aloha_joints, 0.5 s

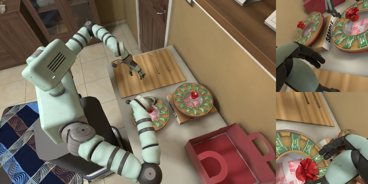R joints 70 71 -57 134 83 -83 81, 442 -147 120, 0 -1 -100, 91 42 0, 56, tips 13 5 104, 18 73 105, 4 74 105. L joints 86 62 -65 122 94 -70 52, 458 65 157, 1 -1 -100, -64 77 -1, 54, tips 13 -6 104, 17 -72 105, 3 -73 105. Torso joints 225. Base. Camera 229 -534 955, 20 51 -84, 90 -43 -5
[1.495, 1.084, -1.126, 2.126, 1.642, -1.217, 0.913, 0.67, 0.013, -0.006, 0.104, 0.017, -0.072, 0.105, 0.003, -0.073, 0.105, 1.230, 1.247, -0.986, 2.337, 1.442, -1.452, 1.417, 0.69, 0.013, 0.005, 0.104, 0.018, 0.073, 0.105, 0.004, 0.074, 0.105, 0.225, 0.000, 0.000, 0.000]

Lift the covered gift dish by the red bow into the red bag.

[1.458, 1.201, -1.091, 2.131, 1.735, -1.186, 0.776, 0.68, 0.013, -0.005, 0.104, 0.017, -0.072, 0.105, 0.003, -0.072, 0.105, 1.228, 1.250, -0.986, 2.337, 1.441, -1.447, 1.412, 0.70, 0.013, 0.005, 0.104, 0.018, 0.074, 0.105, 0.004, 0.074, 0.105, 0.225, 0.000, 0.000, 0.000]
